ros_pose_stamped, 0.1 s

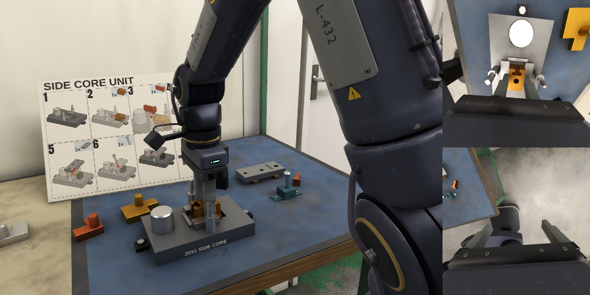R 394 -208 310, 0 0 -100, 0 -100 0, 110. L 386 360 59, 0 0 -100, 98 19 0, 32. Base. Camera -128 448 363, 91 -22 -35, -24 -97 -3
right_pose: {position: {x: 0.3936, y: -0.2084, z: 0.3102}, orientation: {x: -1.000, y: 0.001, z: 0.001, w: 0.000}}
right_gripper: {position: 0.1100}
left_pose: {position: {x: 0.3864, y: 0.3598, z: 0.0590}, orientation: {x: -0.637, y: -0.771, z: 0.000, w: 0.000}}
left_gripper: {position: 0.0319}
base: {forward: 0.0000, left: 0.0000, turn_left: 0.000}

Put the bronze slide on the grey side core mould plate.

right_pose: {position: {x: 0.3935, y: -0.2086, z: 0.3102}, orientation: {x: -1.000, y: 0.001, z: 0.001, w: 0.000}}
left_pose: {position: {x: 0.3853, y: 0.3658, z: 0.0603}, orientation: {x: -0.637, y: -0.771, z: 0.000, w: 0.000}}
left_gripper: {position: 0.0011}
base: {forward: 0.0000, left: -0.0001, turn_left: 0.000}
